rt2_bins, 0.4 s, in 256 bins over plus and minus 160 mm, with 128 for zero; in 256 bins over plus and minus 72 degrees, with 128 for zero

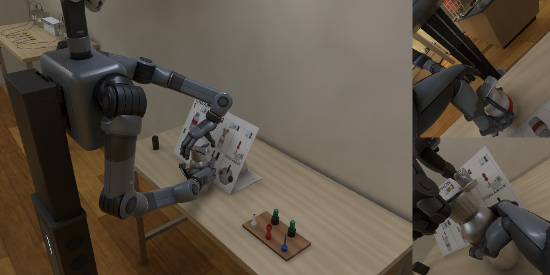R 455 -22 90, 31 90 -30, 94 -33 0, 64, tips 16 5 123, 27 85 125, 6 86 124, -16 90 121. L 448 -38 191, 0 -1 -100, 98 -18 0, 96, tips 17 20 118, 30 -114 119, 6 -115 120, -19 -114 117. Base. Camera -368 -1128 1010, 54 69 -49, 78 -62 -1

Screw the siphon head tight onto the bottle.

0 128 128 128 128 128 128 126 128 128 128 128 128 128 128 128 128 128 128 128 128 129 128 129 128 206 0 128 128 128 128 128 128 128 128 128 128 128 128 128 128 128
